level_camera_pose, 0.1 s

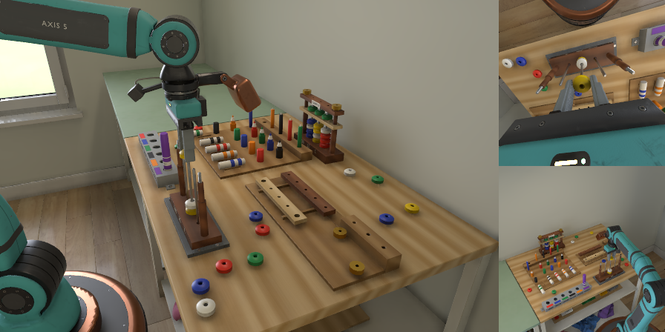R -134 320 703, 0 100 0, -39 0 92, 31. Base. Camera 1258, -1 45 89, 100 1 0
R466580426500600500461500592031 B500500500

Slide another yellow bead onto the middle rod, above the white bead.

R467582426500600500461500592000
